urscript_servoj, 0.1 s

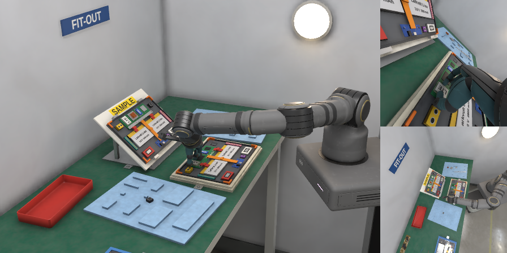R joints -40 80 -77 76 39 79 100, 515 -105 19, 6 -5 -100, -57 -82 0, 10, tips 14 23 91, 15 53 92, 6 37 53. Torso joints 494. Base. Camera 716 1253 764, -13 -90 -41, -99 15 -3
servoj([-0.6952, 1.4004, -1.3388, 1.3215, 0.6803, 1.3765, 1.7392])
rq_move(225)
set_thumb([0.014, 0.023, 0.091])
set_index([0.015, 0.053, 0.092])
set_middle([0.006, 0.037, 0.053])
set_torso([0.494])
set_base([0.000, 0.000, 0.0000])

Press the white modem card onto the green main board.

servoj([-0.6871, 1.4188, -1.3216, 1.3147, 0.6903, 1.3625, 1.7493])
rq_move(255)
set_thumb([0.017, 0.044, 0.080])
set_index([0.019, 0.035, 0.081])
